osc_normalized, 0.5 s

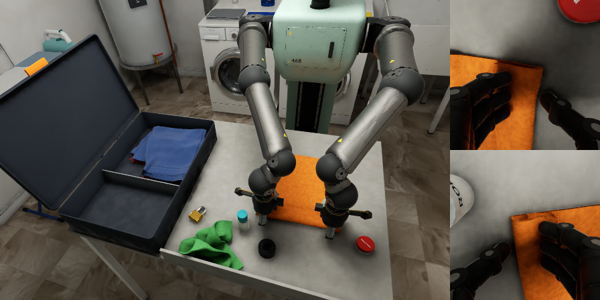R 625 -59 23, -22 -1 -98, -98 -1 22, 32, tips 0 -25 145, 23 24 147, 0 24 147, -23 25 147. L 614 144 24, -23 1 -97, 97 0 -23, 32, tips 0 26 145, 23 -23 147, 0 -23 147, -23 -24 147. Base. Camera 1142 62 853, -65 -30 -70, -32 94 -10

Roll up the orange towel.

[-0.044, 0.004, 0.007, 0.001, 0.038, -0.001, 0.74, 0.000, 0.032, -0.005, 0.000, -0.039, -0.001, 0.000, -0.039, 0.000, 0.000, -0.035, 0.000, -0.040, -0.001, 0.009, -0.007, 0.031, 0.001, 0.76, 0.000, -0.039, -0.002, 0.000, 0.046, 0.001, 0.000, 0.041, 0.000, 0.000, 0.042, 0.000, 0.000, 0.000, 0.000]
